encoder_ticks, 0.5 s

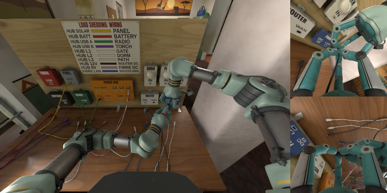R joints 98 29 -88 88 134 -116 -31, 550 -146 220, 2 0 -100, -63 77 -1, 11, tips 0 -14 131, 10 6 131, -14 6 131. L joints 58 13 -89 118 -6 -86 -84, 522 -126 225, 87 -50 4, -12 -13 98, 1, tips 0 9 144, 7 -4 144, -7 -4 144. Torso joints 359. Base. Head 0 36. Camera 114 -1 609, 81 0 -59, 0 -100 0
3158,2378,1044,3047,3572,724,1691,11,0,-14,131,10,6,131,-14,6,131,2706,2194,1037,3391,1984,1070,1097,1,0,9,144,7,-4,144,-7,-4,144,359,0,0,2048,2049,2457

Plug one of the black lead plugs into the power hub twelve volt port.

3158,2378,1044,3048,3573,725,1692,0,0,-13,131,9,6,131,-10,4,129,2710,2192,1038,3383,1985,1075,1098,0,0,-2,138,-8,4,134,8,5,134,359,0,0,2048,2049,2457
